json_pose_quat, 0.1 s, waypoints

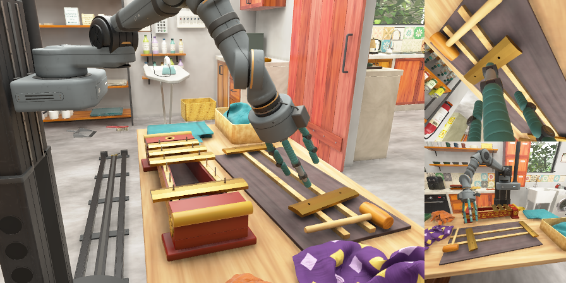R 660 -310 116, 52 15 -84, -80 -24 -54, 71. Base. Camera 326 -1002 440, 15 94 -32, 99 -16 0
{"arm": {"position": [0.660, -0.310, 0.116], "rotation": [0.225, -0.769, 0.573, -0.173], "gripper": 0.071}, "base": [0.000, 0.000, 0.000]}

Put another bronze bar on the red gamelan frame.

{"arm": {"position": [0.718, -0.306, 0.090], "rotation": [0.221, -0.766, 0.575, -0.184]}, "base": [0.000, 0.000, 0.001]}
